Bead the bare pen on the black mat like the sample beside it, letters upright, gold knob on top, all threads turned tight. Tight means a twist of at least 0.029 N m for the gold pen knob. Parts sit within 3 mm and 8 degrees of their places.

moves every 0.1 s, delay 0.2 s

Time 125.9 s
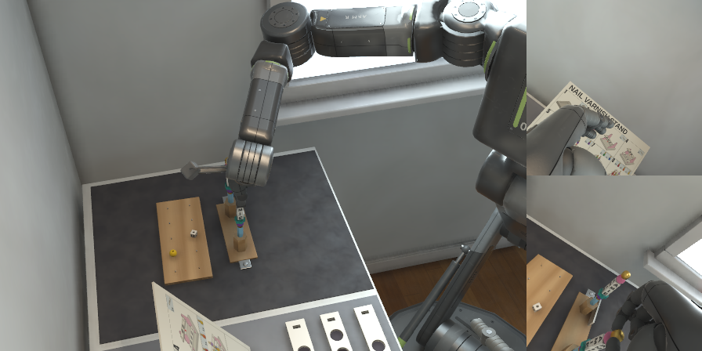C545 R489733467500600500493500600002t517534606i518557608m507545562r490543556l478541551e514669513 L559676348436517574575499566096t515512623i521394624m504394625r487393622l472396602e667713357

Ri501497498m500500502r500500501l500500501
R501499500r500499502
Ri500498499r500500501
R501498500500499500500t500501500i500499500m500500499r500500499l500500499
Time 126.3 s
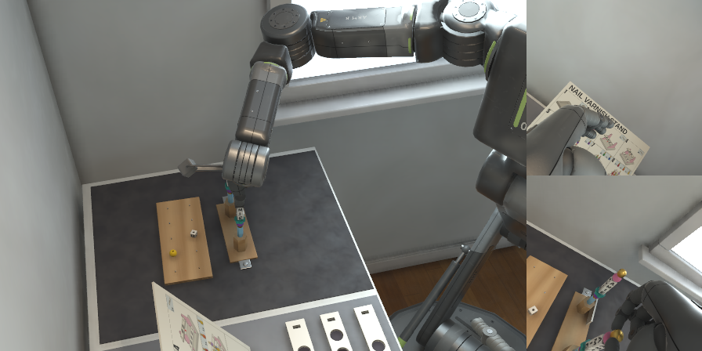C545 R489733467499600500497500600002t518534606i519557608m507545563r490543556l478542551e514669513 L559676348436517574575499566096t515512623i521394624m504394625r487393622l472396602e667713357

Rt500499500i500501500
R501498501500499500500t500498500i500502500
R501499501500494500500t500497500
R501499501500483500500t500497500i500503500
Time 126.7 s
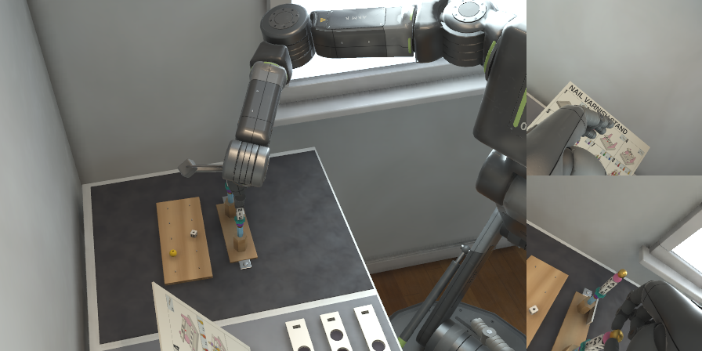C545 R489733467500600500496500600004t518533607i519558609m507545563r490542556l478542551e514669513 L559676348436517574575499566096t515512623i521394624m504394625r487393622l472396602e667713357

R501499501500469500500t499494500i499507500m500499503r500499502l500500501e502491513
R500498502500457500500i499506499m500499507r500498506l501498505
R500498501500449500500t499499500m500499507l501499504
R500499501499447500500m499500506l501498504
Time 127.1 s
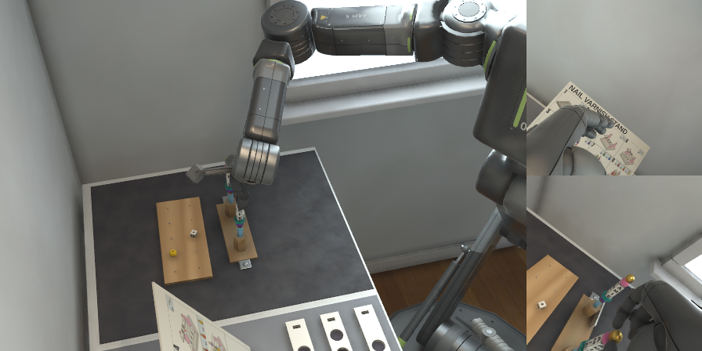C545 R489733467500600500473500596010t518529606i518563609m507544564r490542557l478541551e514668516 L559676348436517574576499566096t515512623i521394624m504394625r487393622l472396602e667713357

R500499501499446500500m499500504r500500502l501498503
R500499501500446500500m500500503r500500502
R500498500500446500500r500500502l500500502
R500499499499446500500r500500502
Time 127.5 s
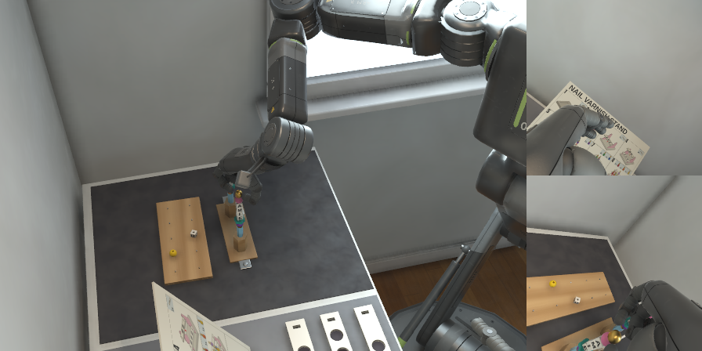C545 R489733468500600500414500552013t517527606i518566608m506543572r490540562l479539557e519663530 L559676348436517574576499566096t515512623i521394624m504394625r487393622l472396602e667713357

R500499500499448500500r500500502
R500499500499451500500l500501501
R500499499499454500500
R500499499499461500500
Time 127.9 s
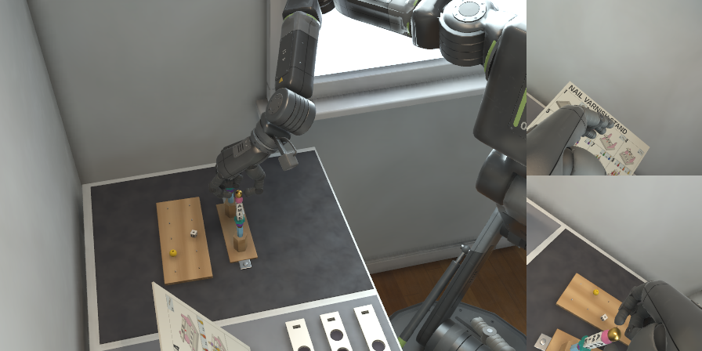C545 R488733468501600500402501478012t517528606i518566608m507543574r490540565l479539559e529658546 L559676349436517574576499566096t515512623i521394624m504394625r487393622l472396602e667713357

R499498499499467500500
R498498499499470500500
R499499499499470500500
R500499499500470500500
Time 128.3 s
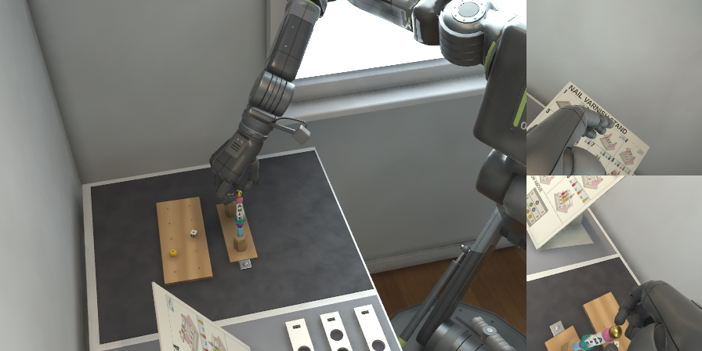C545 R488733468500600500430501428012t517528606i518566608m507543574r490540566l478539559e534655552 L559676349436517574576499566096t515512623i521394624m504394625r487393622l472396602e667713357

R501499498500470500500
R501499498500469500500
R501499498500466500500
R501498498499462500500
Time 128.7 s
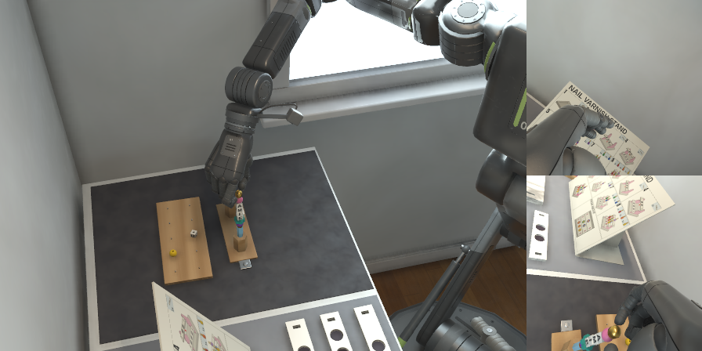C545 R488733467501600500466500406012t517528606i518566608m507543574r490540566l478539559e533656551 L559676349436517574575499566096t515512623i521394624m504394625r487393622l472396602e667713357

R502498498499457500500e481506478
R502499498500452500500
R501498497500447501500
R502499498500445500500
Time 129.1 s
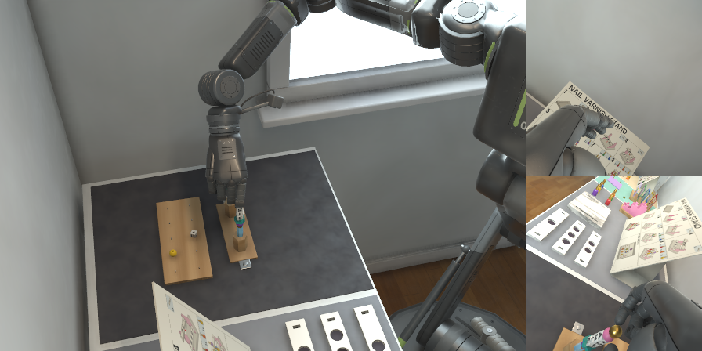C545 R488733467501600500518500402012t517528606i518566608m507543574r490540566l478539559e528659544 L559676349436518574575499566096t515512623i521394624m504394625r487393622l472396602e667713357

R502499499500445500500e477508455
R503499500500446500500
R503499500501446500500
R503499501501446501500
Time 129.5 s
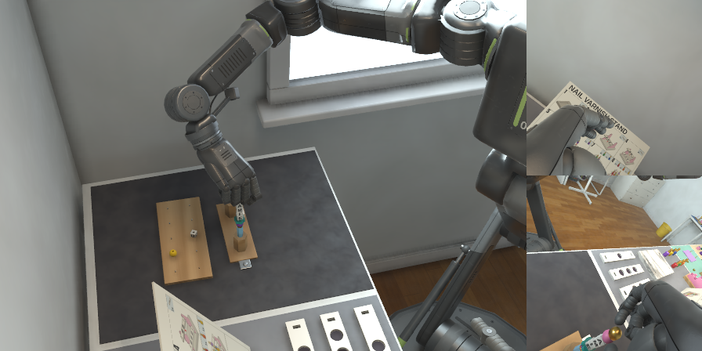C545 R488733466500600500581499441012t517528606i518566608m507543574r490540566l478539559e518662528 L559676348435517574575499566096t515512623i521394624m504394625r487393622l472396602e667713357

R502499501501448501500e490499467
R502499501501456501500
R501499501501467500500
R501499501500482500500
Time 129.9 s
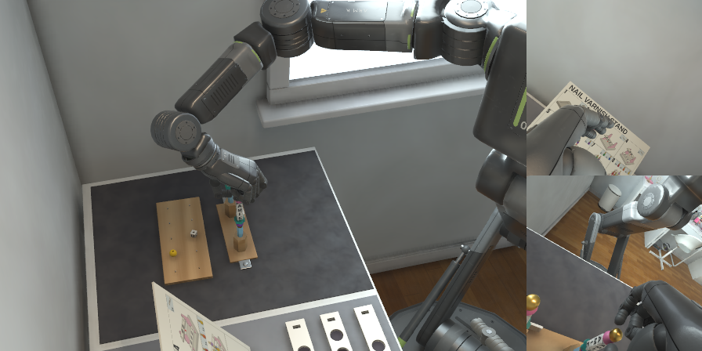C545 R489733466500600500599500513012t517528606i518566608m507543574r490540566l478539559e513664513 L559676348436517574575499566096t515512623i521394624m504394625r487393622l472396602e667713357

R501499500
hold
hold
Rt500504500i500496500
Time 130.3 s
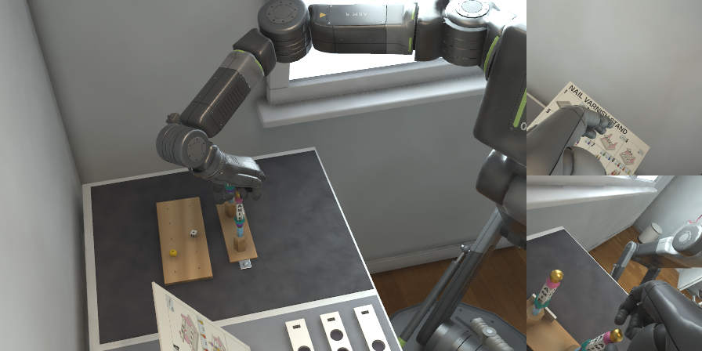C545 R489733467500600500590500543012t517528606i518566608m507543574r490540566l478539559e512663509 L559676348436517574576499566096t515512623i521394624m504394625r487393622l472396602e667713357

R502499500500501500500t500505500i500495500
R502499500i500495500
R501499500500502501500i500495500
R501499500t500501500i500495500
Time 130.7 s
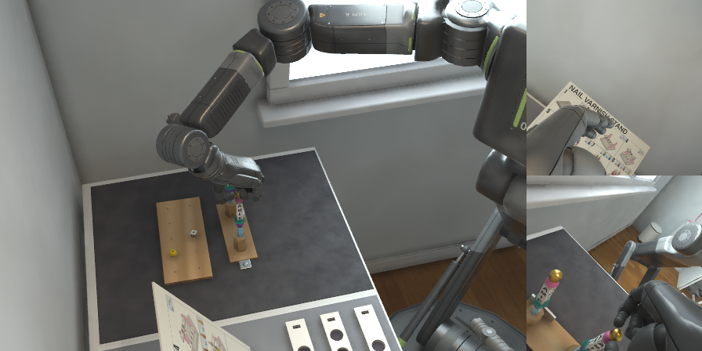C545 R489733466500600500591500542007t517531607i518563608m507543574r490540566l478539559e512663509 L559676348436517574575499566096t515512623i521394624m504394625r487393622l472396602e667713357

R501499500500503500500t500502500i500495500
R501499500500512500500t500499499i500499499
R501499499500524500500t501502498i501497498m500500499r500500499l500500499
R501499500500538500500t501505497i501495497m500500497r500500497l501500497
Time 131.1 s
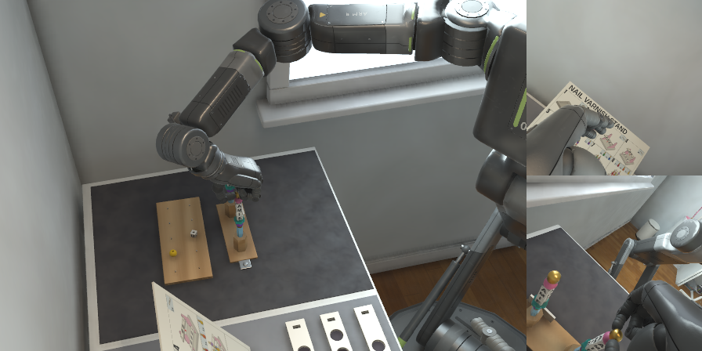C545 R489733466500600500592500538003t517533607i518558608m507543574r490540566l478539559e512663510 L559676348436517574575499566096t515512623i521394624m504394625r487393622l472396602e667713357

R500499501500548500500t501506497i501495497e506498526
R500499501500553500500t501507497i501493497m500500497r500500497l501501497
R500498500500554500500m500500497r500500497
R500498501500555500500t501506498m500500497l500500498
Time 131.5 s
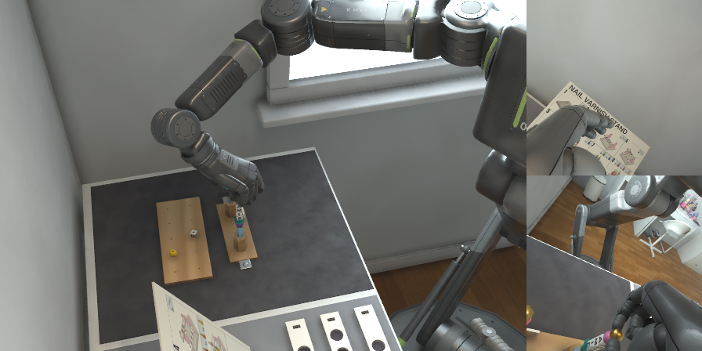C545 R489733466500600501598500482002t518534605i519558607m507543571r490540563l479539557e514664516 L559676348436517574576499566096t515512623i521394624m504394625r487393622l472396602e667713357

R500498501500555501500m500500497r500500497l500500498
R500499501499554501500
R500499501499554501500m500500497r500501497l500501498
R501499501499549500500
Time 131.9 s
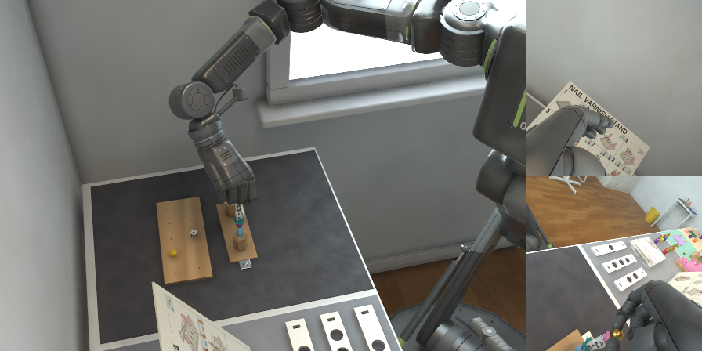C545 R488733466500600501558501418002t518534606i518557607m507543567r491540560l479540554e520662533 L559676349436517574575499566096t515512623i521394624m504394625r487393622l472396602e667713357

R501499501500545500500
R501499501500540501500m500501498r499501499l500501498
R502499501500535501500
R502499501500531500500
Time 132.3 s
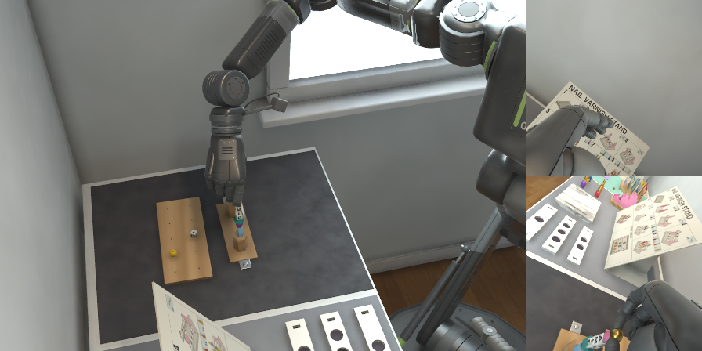C545 R488733467501600501493501400002t518534606i518557607m507543565r491541557l479541552e529658547 L559676349436517574576499566096t515512623i521394624m504394625r487393622l472396602e667713357

R501499500500529500500t500506497m500501499r500501499
R501499500500530500500
R501499501500530500500
R501499501500530500500
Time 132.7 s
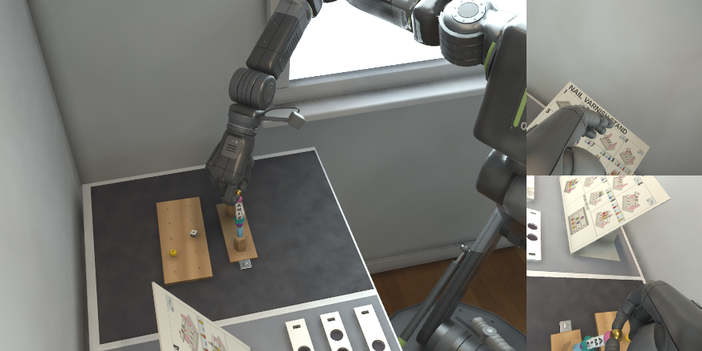C545 R488733467501600500451501413002t518534606i518557607m507545563r490542556l478542551e533656551 L559676349436517574576499566096t515512623i521394624m504394625r487393622l472396602e667713357

R501499500500532501500
R501499500500537501500
R501499501500543501500
R501499501500548500500e480509477
